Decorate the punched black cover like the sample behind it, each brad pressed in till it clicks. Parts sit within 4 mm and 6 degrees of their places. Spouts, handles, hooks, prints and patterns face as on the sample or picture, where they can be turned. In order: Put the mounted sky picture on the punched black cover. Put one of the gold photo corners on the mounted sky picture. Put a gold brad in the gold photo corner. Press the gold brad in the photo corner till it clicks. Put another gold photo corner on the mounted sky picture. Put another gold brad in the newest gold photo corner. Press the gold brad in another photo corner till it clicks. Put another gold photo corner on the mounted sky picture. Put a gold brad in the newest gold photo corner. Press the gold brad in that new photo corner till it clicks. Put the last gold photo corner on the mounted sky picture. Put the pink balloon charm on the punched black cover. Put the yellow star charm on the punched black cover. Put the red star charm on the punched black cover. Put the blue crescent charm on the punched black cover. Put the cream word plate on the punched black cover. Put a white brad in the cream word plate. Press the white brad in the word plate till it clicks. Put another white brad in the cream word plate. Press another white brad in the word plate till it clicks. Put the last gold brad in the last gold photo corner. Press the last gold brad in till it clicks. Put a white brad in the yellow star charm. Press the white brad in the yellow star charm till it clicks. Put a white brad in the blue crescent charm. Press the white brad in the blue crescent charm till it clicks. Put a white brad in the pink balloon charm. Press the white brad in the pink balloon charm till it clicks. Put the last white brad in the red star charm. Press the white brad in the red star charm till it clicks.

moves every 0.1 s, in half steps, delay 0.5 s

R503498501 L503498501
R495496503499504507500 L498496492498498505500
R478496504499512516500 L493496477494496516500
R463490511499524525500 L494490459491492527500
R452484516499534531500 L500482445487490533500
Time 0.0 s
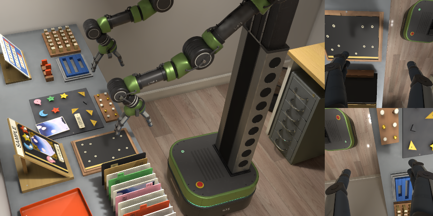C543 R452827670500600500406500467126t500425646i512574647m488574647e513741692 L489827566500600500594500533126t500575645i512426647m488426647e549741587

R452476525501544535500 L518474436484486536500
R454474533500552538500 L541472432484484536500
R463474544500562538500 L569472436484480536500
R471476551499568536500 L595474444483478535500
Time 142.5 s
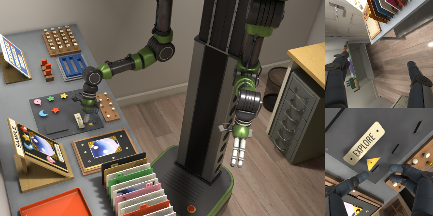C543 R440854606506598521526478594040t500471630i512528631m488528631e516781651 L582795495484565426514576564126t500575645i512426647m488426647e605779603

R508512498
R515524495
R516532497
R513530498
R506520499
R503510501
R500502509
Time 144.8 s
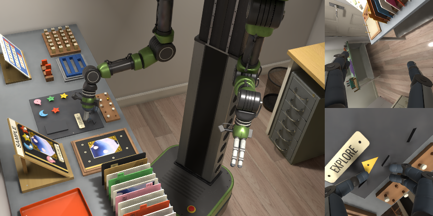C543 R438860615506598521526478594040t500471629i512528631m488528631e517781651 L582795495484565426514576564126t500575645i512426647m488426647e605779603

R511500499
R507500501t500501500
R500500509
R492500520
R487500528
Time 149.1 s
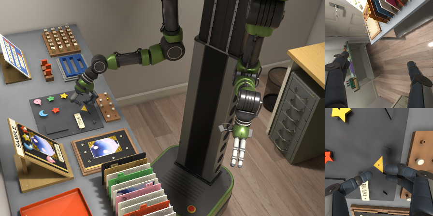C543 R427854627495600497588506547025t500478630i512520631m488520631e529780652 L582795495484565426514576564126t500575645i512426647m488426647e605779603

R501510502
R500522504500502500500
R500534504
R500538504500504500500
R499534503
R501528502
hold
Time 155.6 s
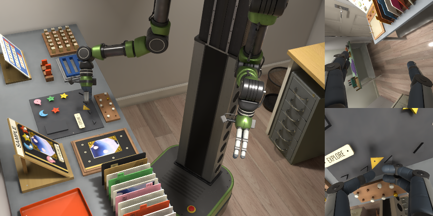C543 R431853632501600493493507600013t500484630i512514630m488514630e510768649 L582782495484565426514576564126t500575645i512426647m488426647e605766603

R498488496500486500500
R496488495500470500500
R496492495500452500500
R496496495500434500500
R496496495498420501500
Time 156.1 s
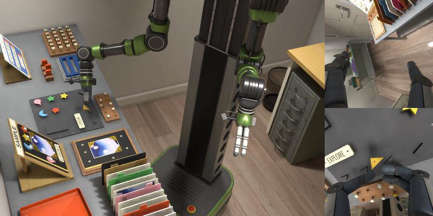C543 R431852632500600493493507600013t500484630i512514630m488514630e510766649 L582780495484565426514576564126t500575645i512426647m488426647e605764603

R495498494497412499500
R497498495499408498500
R497500493499406498500
R495500494501406497500
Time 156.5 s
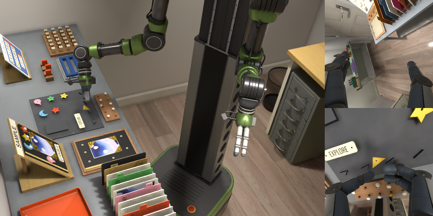C543 R430851631501600494475506597017t500483630i512517630m488516630e507766649 L582780495484565426514576564126t500575645i512426647m488426647e605764603

R480500492499406498500
R465500488499406498500
R457500485499406498500
R460500486502406499500
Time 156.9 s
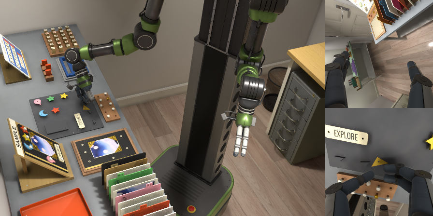C543 R430851630504600495432507573017t500483630i512517630m488516630e497765649 L582780495484565426514576564126t500575645i512426647m488426647e605764603

R477502489502408499500
R495502494500408500500
R513504498499406498500
R526504503500408500500
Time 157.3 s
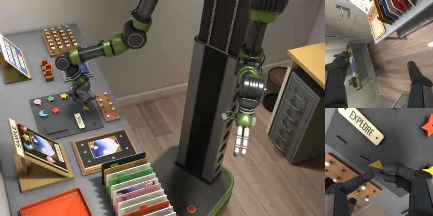C543 R426852628507600497405507529017t500483630i512517630m488516630e485762646 L582780495484565426514576564126t500575645i512426647m488426647e605764603

R534504506502414499500
R537504507502424499500
R527502505502440499500
R517502503500458500500
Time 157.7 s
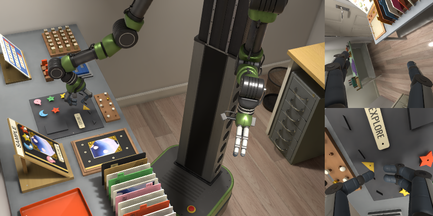C543 R422852627507600502403508478017t500483630i512517630m488516630e475758641 L582780495484565426514576564126t500575645i512426647m488426647e605764603

R507502501500476500500
R504500500
hold
hold
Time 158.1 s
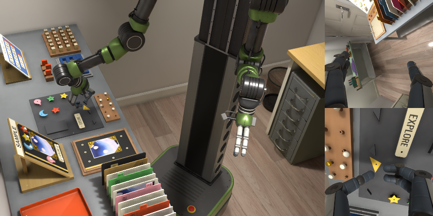C543 R427853628506600505424508436017t500483630i512517630m488516630e482761639 L582780495484565426514576564126t500575645i512426647m488426647e605764603

hold
hold
hold
R503510501
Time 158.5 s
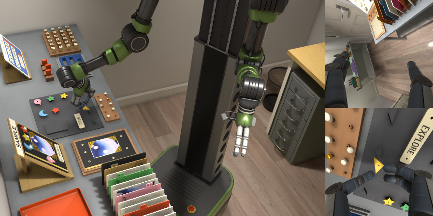C543 R428854628506600506434509425017t500483630i512517630m488516630e486762639 L582780495484565426514576564126t500575645i512426647m488426647e605764603

R503522501
R503534501500502500500
R501538502
R501534502
R502526504
R504516503
hold
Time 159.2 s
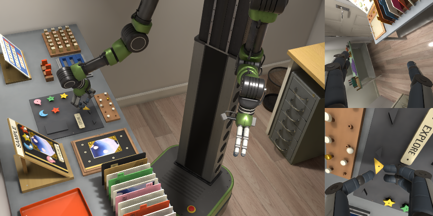C543 R428855628506600507434509425017t500483630i512517630m488516630e485762639 L582780495484565426514576564126t500575645i512426647m488426647e605764603

hold
Ri500500501m500501501
hold
hold
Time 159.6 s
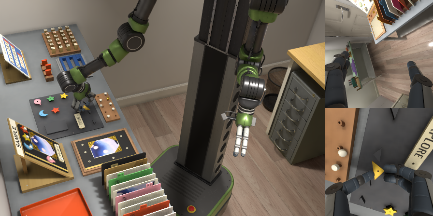C543 R428861628506600507433509426017t500483630i512517630m488516630e481760637 L582780495484565426514576564126t500575645i512426647m488426647e605764603

Rt500505500i500496501m500496501
hold
Rt500505500i500495501m500495501
Rt500502499i500499500m500499500
Rt500503498i500498499m500498499
Rt500504498
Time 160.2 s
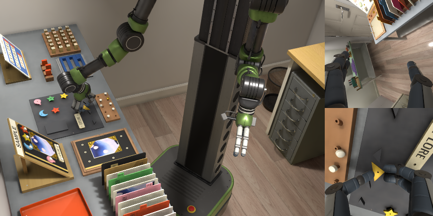C543 R428862628506600506433508426016t500483630i512517630m488516630e481760637 L582780495484565426514576564126t500575645i512426647m488426647e605764603

Ri500497499m500497499
hold
hold
R503494501
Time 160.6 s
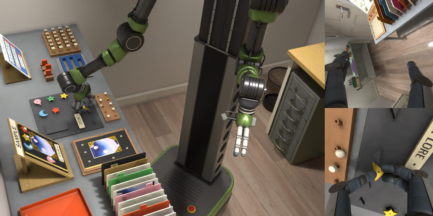C543 R428861628506600506433508426008t500487630i512513631m488512631e481760637 L582780495484565426514576564126t500575645i512426647m488426647e605764603

R503486501
R503482501500498500500
R501480502500494500500
R502484504500482500500
R500488504500468500500
R499492507500452500500
R495494509501442502500
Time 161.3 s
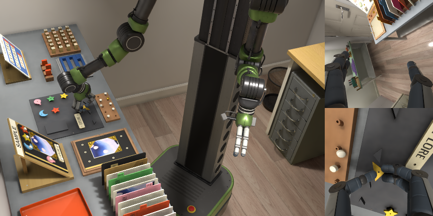C543 R428861628506600506433509426008t500487630i512513631m488512631e481760637 L582780495484565426514576564126t500575645i512426647m488426647e605764603

R496496511501436502500
R497498512501434502500
R497498512500434500500
R496498511500438500500
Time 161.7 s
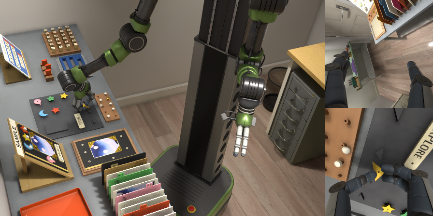C543 R428858628506600507439509421008t500487630i512513631m488512631e484761638 L582780495484565426514576564126t500575645i512426647m488426647e605764603

R496498511500450500500
R497500508501462502500
R498500505501478502500
hold
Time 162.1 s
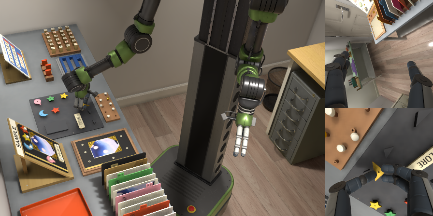C543 R427858630502600508469509405008t500487630i512513631m488512631e490763639 L582780495484565426514576564126t500575645i512426647m488426647e605764603

R501498502500496500500
hold
hold
hold
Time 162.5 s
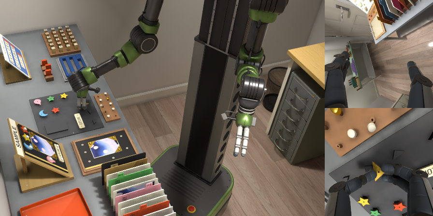C543 R426858631500600509499509400008t500487630i512513631m488512631e496765641 L582780495484565426514576564126t500575645i512426647m488426647e605764603

hold
R508500512500502500500
R513500518500504500500
R514506520
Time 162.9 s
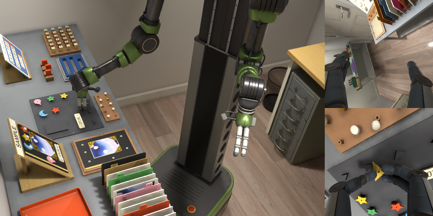C543 R426858631500600509504509400008t500487630i512513631m488512631e497765642 L582780495484565426514576564126t500575645i512426647m488426647e605764603

R510510515500504500500
hold
R503506505
hold
hold
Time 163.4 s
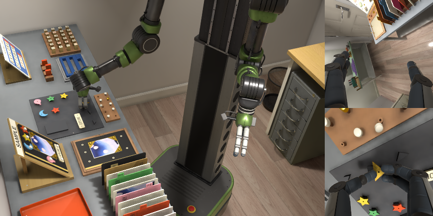C543 R427858633500600509503509400008t500487630i512513631m488512631e498765642 L582780495484565426514576564126t500575645i512426647m488426647e605764603

hold
Rt500502499i500499499m500499499
Rt500500499i500499500m500499500
Rt500498500i500502500m500502500
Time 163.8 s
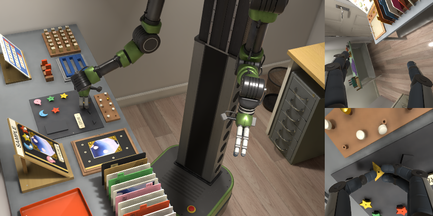C543 R428859635500600509502509400008t500487630i512513631m488512631e498765643 L582780495484565426514576564126t500575645i512426647m488426647e605764603

Rt500497500i500503500m500503500
Rt500494500i500506500m500506500
Rt500487500i500513500m500513500
Rt500484500i500515500m500516500
Ri500512500
hold
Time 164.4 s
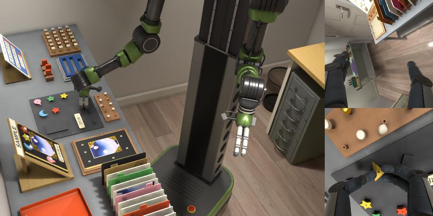C543 R428859635500600509502509400008t500487629i512513631m488512631e498765643 L582780495484565426514576564126t500575645i512426647m488426647e605764603

hold
hold
hold
hold
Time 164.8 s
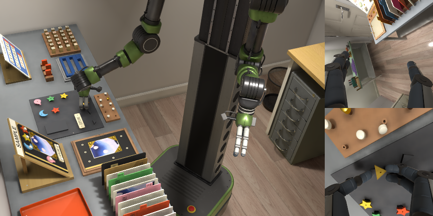C543 R428859635500600509502509400032t500475630i512524631m488524631e498765643 L582780495484565426514576564126t500575645i512426647m488426647e605764603

hold
R503490501
R503482501498504501500
R503480501496516502500
R501482502492530502500
R502486499487548502500
R502490495484560503500
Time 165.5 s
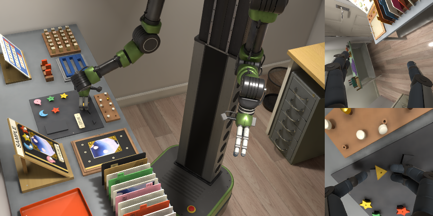C543 R428860635500600509502509400045t500468630i512531631m488531631e498765643 L582780495484565426514576564126t500575645i512426647m488426647e605764603

R505494491484570503500
R506500490483574506500
R506504493484572508500
R506508495486566507500
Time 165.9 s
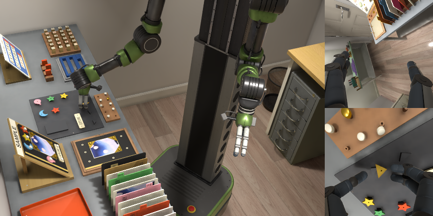C543 R428857635500600507495507400045t500468630i512531631m488531631e499765643 L582780495484565426514576564126t500575645i512426647m488426647e605764603

R505512497489550505500
R504514500493534503500
R503518501497518504500
R501520502
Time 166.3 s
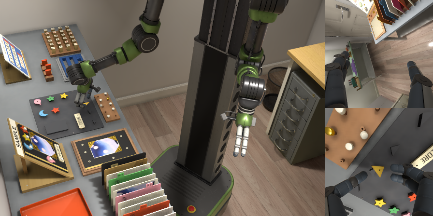C543 R428856633499600498460498409045t500468630i512531631m488531631e497765644 L582780495484565426514576564126t500575645i512426647m488426647e605764603

hold
R503508501
hold
hold
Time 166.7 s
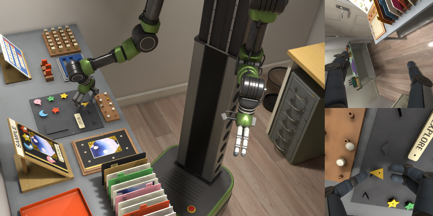C543 R429858632494600493434491426045t500468630i512531631m488531631e496765645 L582780495484565426514576564126t500575645i512426647m488426647e605764603

hold
Rt500499500
hold
hold
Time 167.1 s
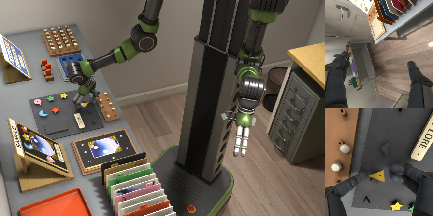C543 R429861632492599493431490428045t500468629i512531631m488531631e495765644 L582780495484565426514576564126t500575645i512426647m488426647e605764603

R499500498
R496500497
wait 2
R497498499t500500501
R496496497
R496492495
R495490494
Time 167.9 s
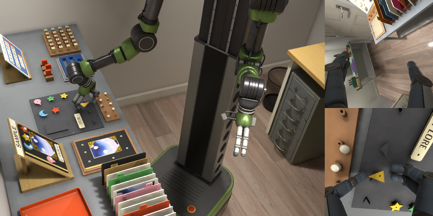C543 R429861632493599493431490428046t500468629i512531631m488531631e495765644 L582780495484565426514576564126t500575645i512426647m488426647e605764603

R494488492
R494488492
R491486491
R490488489
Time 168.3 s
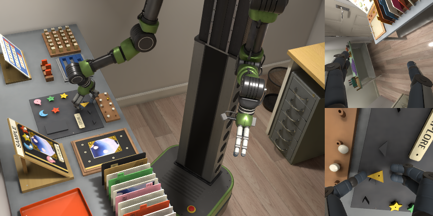C543 R428860632493599493431490428046t500467630i512531631m488531631e494765644 L582780495484565426514576564126t500575645i512426647m488426647e605764603

R488488488
R490490487
R490492487
R487494486
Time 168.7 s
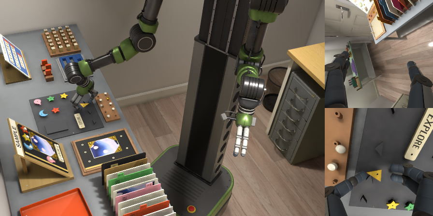C543 R427859630492599493431490428046t500467630i512531631m488531631e494764644 L582780495484565426514576564126t500575645i512426647m488426647e605764603

R486496485
R483496484
R486498485
R486498485
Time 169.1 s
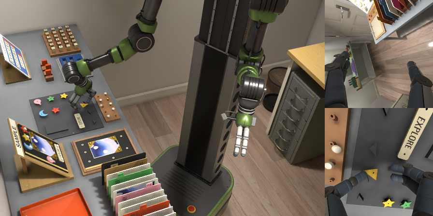C543 R425857628492599493431490428046t500467630i512531631m488531631e492764643 L582780495484565426514576564126t500575645i512426647m488426647e605764603

R487498486
R490498489
hold
R496498497
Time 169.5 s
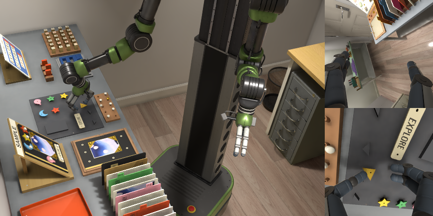C543 R423857626492599493431490428046t500467630i512531631m488531631e489763642 L582780495484565426514576564126t500575645i512426647m488426647e605764603

hold
hold
hold
R503488501t500503500i500496500m500496500
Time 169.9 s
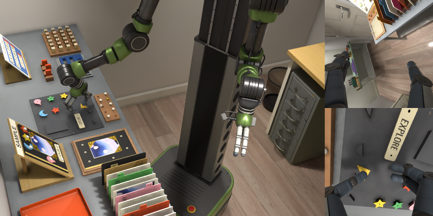C543 R420857623493599493431490428046t500467630i512531631m488531631e486762640 L582780495484565426514576564126t500575645i512426647m488426647e605764603

R504478503t500511500i500488500m500488500
R506472508505494496500t500513500i500488500m500488500
R512470516509488491500t500504500i500498500m500498500
R519480526515480486500t500508496i500494498m500494498
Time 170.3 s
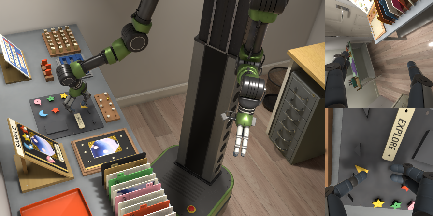C543 R420857623492599493431490428046t500467630i512531631m488531631e485762640 L582780495484565426514576564126t500575645i512426647m488426647e605764603

R523494534520474482500t500504500i500496500m500496500
R522506532521476483500t500508496i500494498m500494498
R519512526516480488500t500515492i500489495m500489495
R512510516510488493500t500503499i500498499m500498499
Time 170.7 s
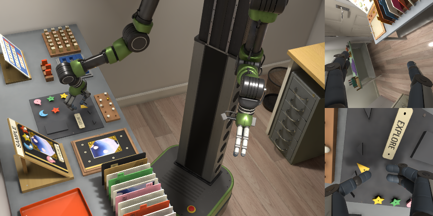C543 R420854624494600494432491427026t500478630i512521631m488521631e487762640 L582780495484565426514576564126t500575645i512426647m488426647e605764603

R509506509t500495504i500502502m500502502
hold
hold
hold
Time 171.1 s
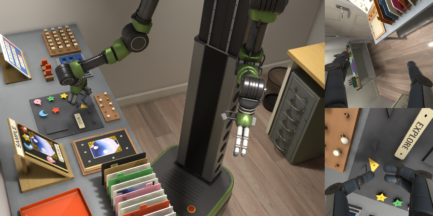C543 R423853628503600504442505419015t500484627i512516630m488517629e486762639 L582780495484565426514576564126t500575645i512426647m488426647e605764603

hold
hold
R501510502
R501522502
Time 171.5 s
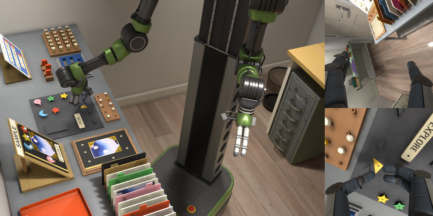C543 R425854630505600507445508417016t500483629i512516630m488516630e485762639 L582780495484565426514576564126t500575645i512426647m488426647e605764603

R503532501
R503536501
R503532501
R503526501
R501516502
hold
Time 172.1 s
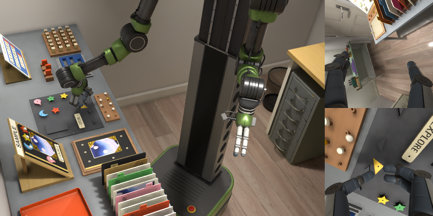C543 R425855630505600507445509417017t500482630i512516630m488517630e484761638 L582780495484565426514576564126t500575645i512426647m488426647e605764603

hold
hold
Ri500501501
Rm500501501
